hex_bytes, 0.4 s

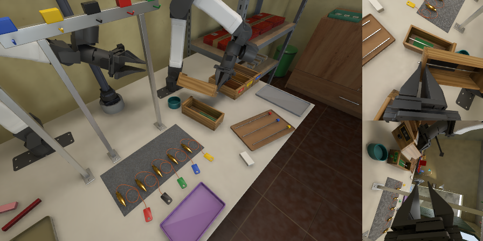R -144 303 547, 96 27 -12, 29 -93 23, 24. L 140 413 556, -31 79 -52, -88 -4 47, 7. Camera 1301, -1 74 67, 100 2 0

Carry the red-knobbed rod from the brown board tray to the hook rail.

800800800800800800ACB7BD7DB857641549C44FFF
